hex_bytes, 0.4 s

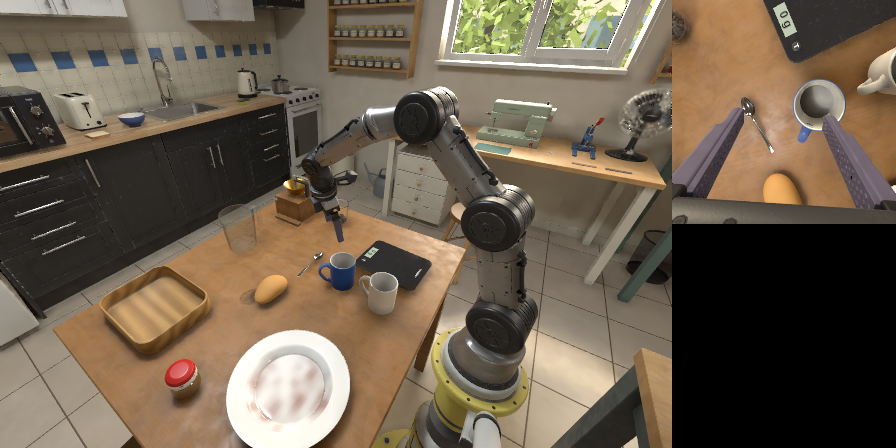R -6 479 703, 16 95 26, 39 18 -90, 80. Camera 676, 0 55 83, 100 0 0

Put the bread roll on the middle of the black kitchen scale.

39786D81E9689EC55A000
